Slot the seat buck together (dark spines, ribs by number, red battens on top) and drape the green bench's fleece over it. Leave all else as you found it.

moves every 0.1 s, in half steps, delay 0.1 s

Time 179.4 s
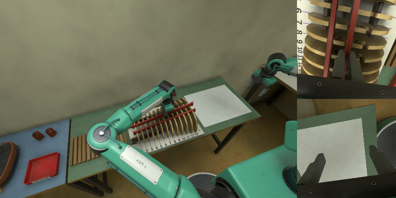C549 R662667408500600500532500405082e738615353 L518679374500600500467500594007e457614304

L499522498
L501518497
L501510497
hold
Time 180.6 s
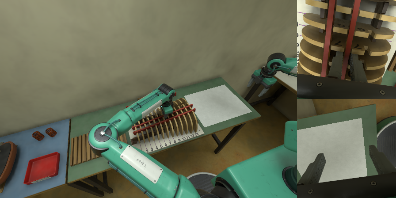C549 R662667408500600500532500405082e738615353 L518684374501600499467501594014e457617305

L499444498
L499418498
L496402508
L491398523499500503500e521454510
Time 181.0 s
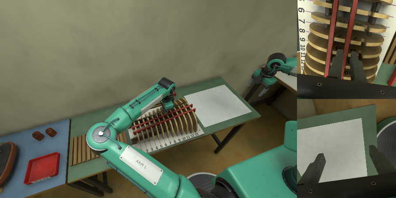C549 R662667408500600500532500405082e738615353 L518671374501600500467501595014e457613304

L483436550499500506500e530468530
L476488579497500507500e538492552
L472538591497500507500e538518563
L472560591499502506500e538528563
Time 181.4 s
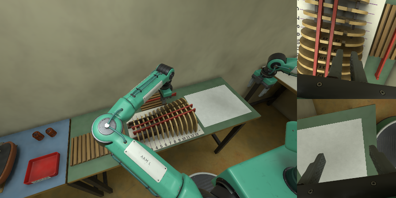C549 R663667408500600500532500405082e738615353 L514662387498600498467501594014e462607309

L474570586499502506500
L472572584500500507500
L472572584500500507500
L474574586500500507500
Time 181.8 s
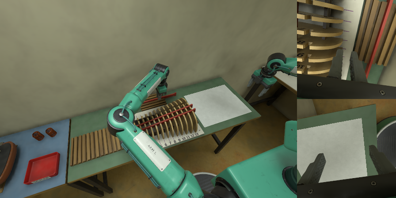C549 R662667408500600500532500405082e738615353 L508676405493600497468501595014e470613321

L474570583500500507500e561546565
L475566577499500506500e566544562
L478556561501500504500
L484550540501502504500
